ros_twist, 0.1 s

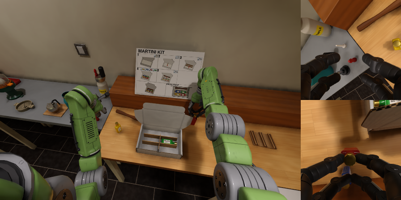R 642 -181 1000, -20 2 -98, 10 99 0, 13, tips 18 -15 146, 18 13 146, -18 5 145, -18 -5 145. L 534 365 1088, 54 20 -82, -57 -63 -53, 33, tips 18 25 147, 18 -25 147, -18 -25 147, -18 25 146. Base. Camera 114 14 1627, 69 11 -72, 15 -99 0

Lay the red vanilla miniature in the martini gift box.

right_twist: {linear: {x: -0.023, y: -0.164, z: 0.042}, angular: {x: -0.01, y: 0.01, z: 0.31}}
right_gripper: {position: 0.000}
right_thumb: {thumb_x: 0.000, thumb_y: 0.000, thumb_z: 0.000}
right_index: {index_x: 0.000, index_y: 0.000, index_z: 0.000}
right_middle: {middle_x: 0.000, middle_y: 0.000, middle_z: 0.000}
right_ring: {ring_x: 0.000, ring_y: 0.000, ring_z: 0.000}
left_twist: {linear: {x: 0.000, y: 0.000, z: 0.000}, angular: {x: 0.00, y: 0.00, z: 0.00}}
left_gripper: {position: 0.034}
left_thumb: {thumb_x: 0.000, thumb_y: 0.000, thumb_z: 0.000}
left_index: {index_x: 0.000, index_y: 0.000, index_z: 0.000}
left_middle: {middle_x: 0.000, middle_y: 0.000, middle_z: 0.000}
left_ring: {ring_x: 0.000, ring_y: 0.000, ring_z: 0.000}
cmd_vel: {linear: {x: 0.000, y: 0.000}, angular: {z: 0.00}}
